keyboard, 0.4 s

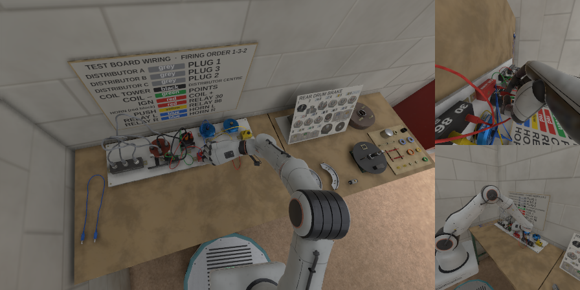R 51 884 408, -50 64 59, -77 -3 -63, 0, tips 24 52 154, 27 79 157, 9 64 89, -14 61 79, -31 60 72. Base. Camera 989, 10 89 44, 99 -11 0

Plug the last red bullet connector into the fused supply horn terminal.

> a2 f14 w5 i2 q1 thumb -1 -3 1 index -1 3 1
